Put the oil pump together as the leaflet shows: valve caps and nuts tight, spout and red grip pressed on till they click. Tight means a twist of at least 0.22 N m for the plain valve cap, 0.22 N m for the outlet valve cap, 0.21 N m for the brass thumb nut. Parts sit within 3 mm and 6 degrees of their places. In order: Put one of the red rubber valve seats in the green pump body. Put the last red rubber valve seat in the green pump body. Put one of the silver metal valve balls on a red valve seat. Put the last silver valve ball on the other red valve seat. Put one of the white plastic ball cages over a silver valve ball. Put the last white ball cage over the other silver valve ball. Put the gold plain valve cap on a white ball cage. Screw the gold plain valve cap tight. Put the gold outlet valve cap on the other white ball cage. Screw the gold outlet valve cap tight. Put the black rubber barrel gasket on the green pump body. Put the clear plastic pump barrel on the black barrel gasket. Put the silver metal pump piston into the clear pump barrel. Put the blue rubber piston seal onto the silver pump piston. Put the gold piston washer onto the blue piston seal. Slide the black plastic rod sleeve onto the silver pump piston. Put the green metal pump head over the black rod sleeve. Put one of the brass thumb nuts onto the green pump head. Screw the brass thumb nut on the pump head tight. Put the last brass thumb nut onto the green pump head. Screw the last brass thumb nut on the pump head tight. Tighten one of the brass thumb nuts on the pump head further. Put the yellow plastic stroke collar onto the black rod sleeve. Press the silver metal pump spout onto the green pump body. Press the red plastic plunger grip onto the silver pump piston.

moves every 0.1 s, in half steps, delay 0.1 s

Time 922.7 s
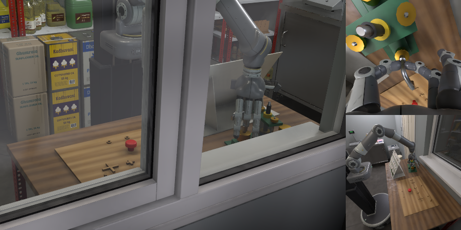C526 R571684619500600496486496401004t500484657i530595676m500511659r470594676e516563686

hold
R500502500
R500504500499500497500
R498508499
R498510499499500497500
R500512500
R500510500501500498500
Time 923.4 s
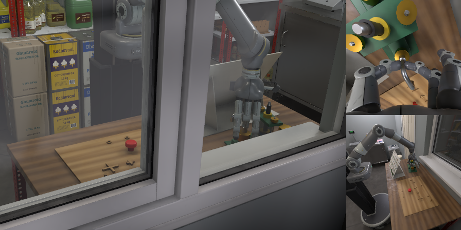C526 R571685619502600495486495401004t500484657i530595676m500512659r470594676e515563686

R500516500
R500520500
R501524498
R501528498
R500532500
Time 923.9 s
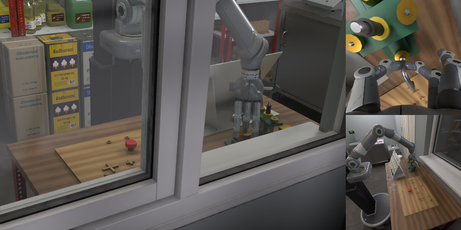C526 R571686619503600495486495401005t500484656i530595676m500512658r470594676e515564685

R501534498
R501538498
Rt500516492m500474485
hold
hold
R500528500
